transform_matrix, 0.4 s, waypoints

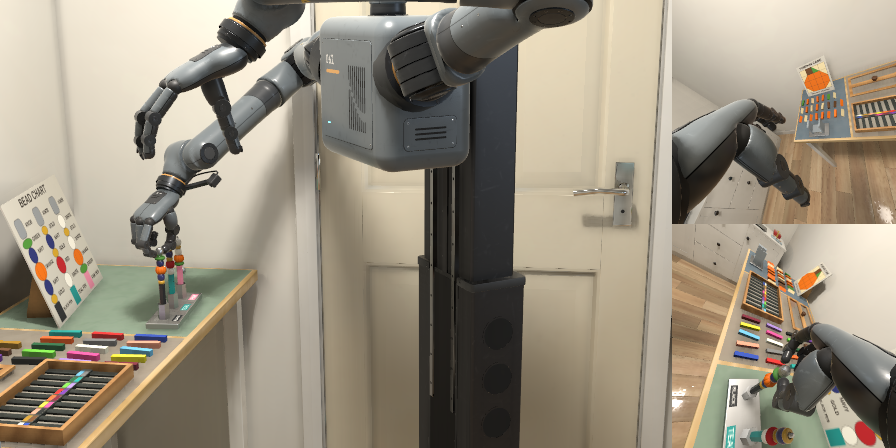R 398 -385 149, 4 4 -100, 85 53 6, 11, tips 17 27 107, 26 65 109, 6 44 75, -13 41 67. L 464 274 470, 6 -1 -100, -100 0 -6, 96, tips 17 13 122, 29 -106 123, 6 -107 125, -18 -107 121. Base. Camera 723 1416 639, -36 -90 -23, -93 38 -2
right matrix: -0.531 0.846 0.041 0.398 0.847 0.530 0.039 -0.385 0.011 0.055 -0.998 0.149; gripper: 0.011; thumb: 0.017 0.027 0.107; index: 0.026 0.065 0.109; middle: 0.006 0.044 0.075; ring: -0.013 0.041 0.067
left matrix: -0.002 -0.998 0.060 0.464 -1.000 0.001 -0.013 0.274 0.013 -0.060 -0.998 0.470; gripper: 0.096; thumb: 0.017 0.013 0.122; index: 0.029 -0.106 0.123; middle: 0.006 -0.107 0.125; ring: -0.018 -0.107 0.121
base: 0.000 0.000 0.000

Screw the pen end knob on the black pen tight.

right matrix: -0.891 0.453 0.013 0.399 0.453 0.889 0.063 -0.382 0.017 0.062 -0.998 0.150; index: 0.025 0.065 0.109
left matrix: -0.002 -0.998 0.060 0.465 -1.000 0.002 -0.013 0.273 0.013 -0.060 -0.998 0.471
